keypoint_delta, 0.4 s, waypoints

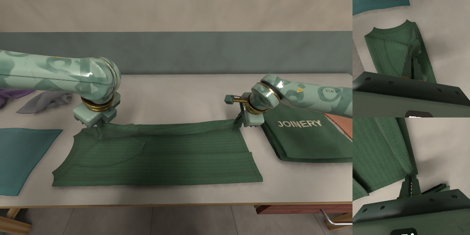R 252 428 411, 0 93 37, -1 -37 93, 4. L -239 341 322, -38 89 26, 48 -5 88, 3. Base. Head 0 45. Camera 1292, 0 71 71, 100 0 0

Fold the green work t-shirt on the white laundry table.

R501518475499498511499491518 L492541461510505497519507503 B500500500 E500501
